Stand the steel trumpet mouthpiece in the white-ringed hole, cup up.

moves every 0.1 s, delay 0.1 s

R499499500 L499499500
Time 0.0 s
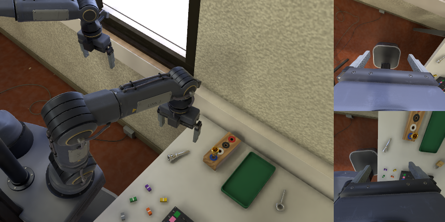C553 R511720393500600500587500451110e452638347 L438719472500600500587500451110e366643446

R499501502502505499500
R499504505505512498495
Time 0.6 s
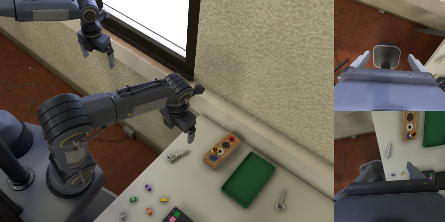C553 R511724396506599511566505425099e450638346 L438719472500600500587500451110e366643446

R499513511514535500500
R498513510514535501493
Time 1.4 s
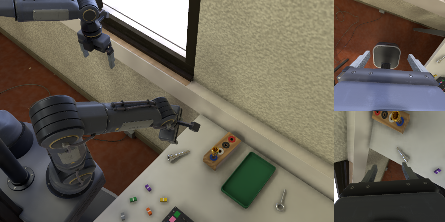C553 R511735404523591535473541413071e446637345 L438719472500600500587500451110e366643446

R498513503515534507500
R497513502515534508495
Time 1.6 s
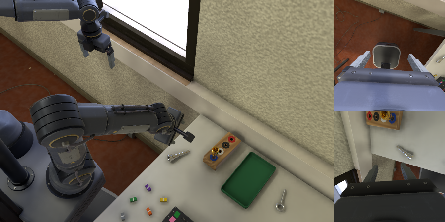C553 R511739405529587539447549430065e447637345 L438719472500600500587500451110e366643446

R497514501515534508500
R498514500515533509495
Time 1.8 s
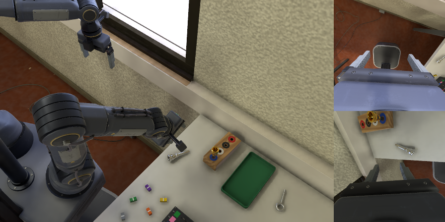C553 R511741405532586541433551445060e447637346 L438719472500600500587500451110e366643446

R498514500516534509500
R497514498516534509500
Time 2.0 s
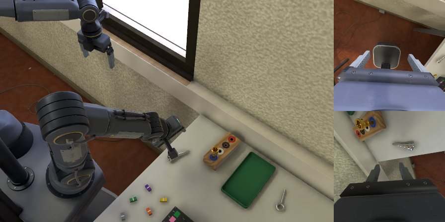C553 R511744405536583542420550469055e448637347 L438719472500600500587500451110e366643446

R497513498514530508500
R498511497512525507500
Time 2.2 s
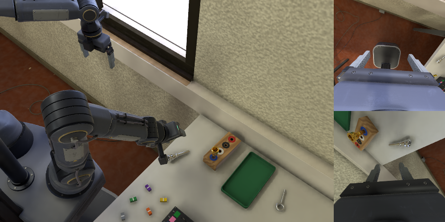C553 R510747405541581541412547494055e451637348 L438719472500600500587500451110e366643446

R498510497511523506497
R497511496513525506500
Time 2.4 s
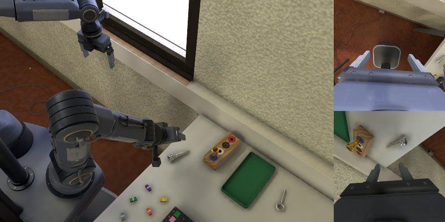C553 R510750404545580540411541518052e454638349 L438719472500600500587500451110e366643446

R497514495515529507500
R497515494516532508500
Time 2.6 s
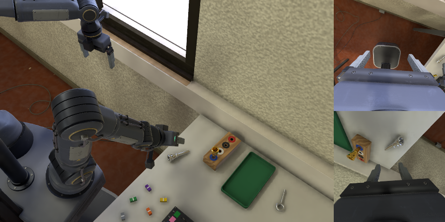C553 R510752404547579539413536533052e455638350 L438719472500600500587500451110e366643446

R497516493517534509500e519503522
R497516491517533508500
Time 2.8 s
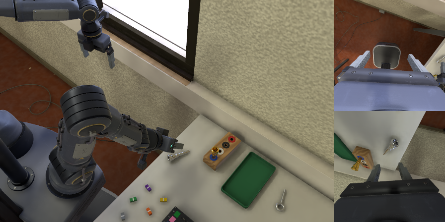C553 R509755402551578537421526556052e459639353 L438719472500600500587500451110e366643446

R496516491517533507500
R497514490514529506500
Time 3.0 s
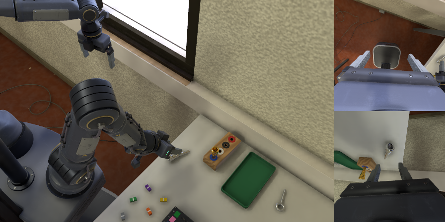C553 R509760400556576532440511579052e465640360 L438719472500600500587500451110e366643446

R498510493511522504500
R499506495506512502500
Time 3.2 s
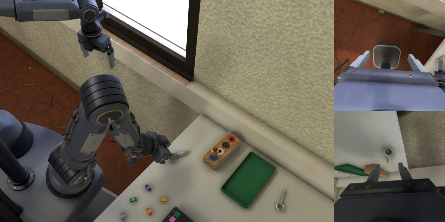C553 R508762399558576530451503587052e467641363 L438719472500600500587500451110e366643446

hold
R499500499500501500500
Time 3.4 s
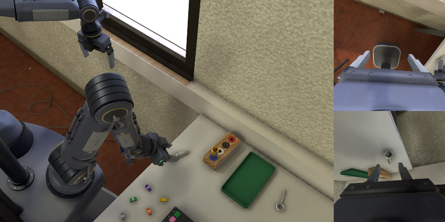C553 R508763398559575528457500590052e470642365 L438719472500600500587500451110e366643446

hold
hold
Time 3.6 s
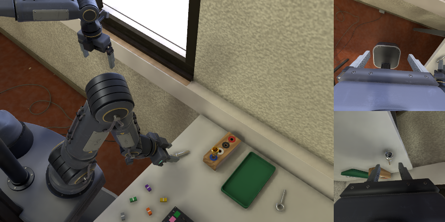C553 R508763398559575528457500590052e470642365 L438719472500600500587500451110e366643446

R499499500
hold
R500501501500500500486
R507510504
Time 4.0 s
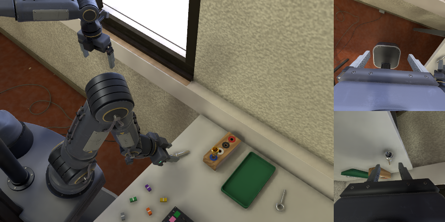C553 R508763398559575528457500590052e470642365 L438719472500600500587500451110e366643446

R512518506500499500482e528517516
R511519506e528518512
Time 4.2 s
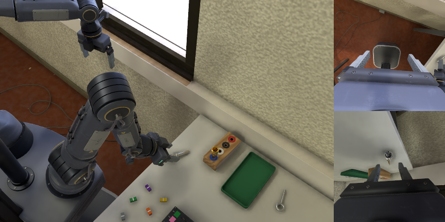C553 R510766399559576528457500590051e476646369 L438719472500600500587500451110e366643446

R506512503e520513505
R502506501e511508502
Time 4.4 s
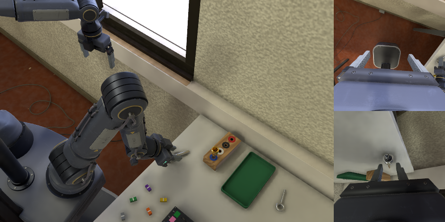C553 R512769400559576528457500590034e478648370 L438719472500600500587500451110e366643446

R500502500e506504499
hold
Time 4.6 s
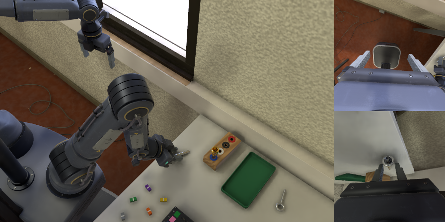C553 R513771401559576528457500590034e481649371 L438719472500600500587500451110e366642446

hold
R499499499500500500466
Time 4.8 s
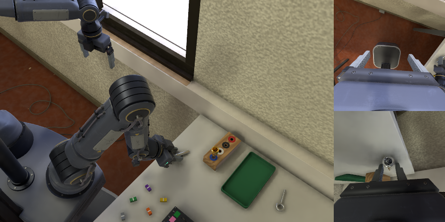C553 R513771401559576528457500590034e481650370 L438719472500600500587500451110e366642446

R499500499
hold
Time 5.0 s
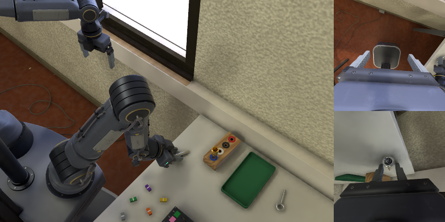C553 R513771401559576528457500590033e481650370 L438719472500600500587500451110e366642446

R499500500
hold
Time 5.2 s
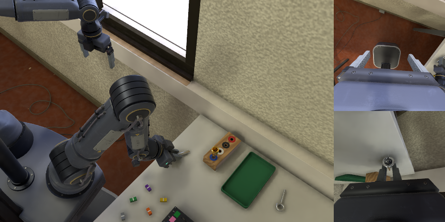C553 R513771401559576528457500590015e482650370 L438719472500600500587500451110e366642446

hold
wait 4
R501487500497498499500
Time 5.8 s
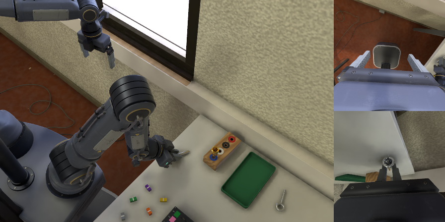C553 R513771401559576528457500590015e482650370 L438719472500600500587500451110e366643446

R504476500492495499500
R507473500486492499500
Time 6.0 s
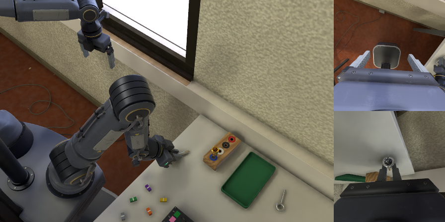C553 R513770401559576528456502590015e480648370 L438719472500600500587500451110e366643446

R508478500481489499500
R509482501479488499500
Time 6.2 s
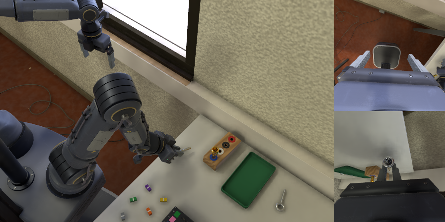C553 R515764401558578524451510587015e472643366 L438719472500600500587500451110e366642446

R511484501479487499500
R513485500480487500500
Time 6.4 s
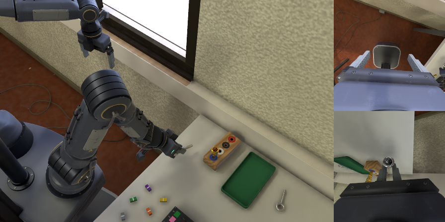C553 R517761401557580517444523580015e467641367 L438719472500600500587500451110e366643446

R514487499480487501500
R515487500479487501500
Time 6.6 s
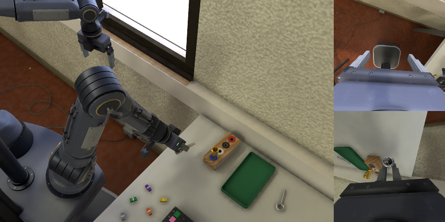C553 R520758401556582511437533570015e464640368 L438719472500600500587500451110e366643446

R515488500479487502500
R517489499477486503500
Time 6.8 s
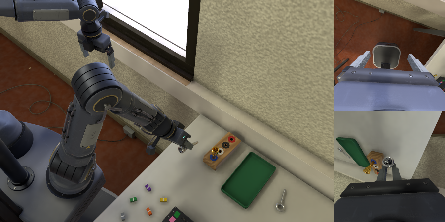C553 R524755401555584502430544556015e462639371 L438719472500600500587500451110e366643446

R521489499475483505500
R523490499473481507500
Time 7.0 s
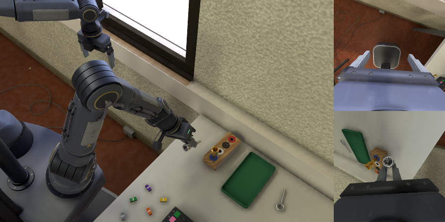C553 R527753401553584496426549545015e463639372 L438719472500600500587500451110e366642446

R524491499473481508500
R525492499472480509500
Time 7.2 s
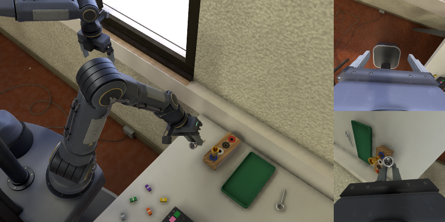C553 R532751401551585487419552526015e465641375 L438719472500600500587500451110e366642446

R524493499473481510500
R523495499473481511500
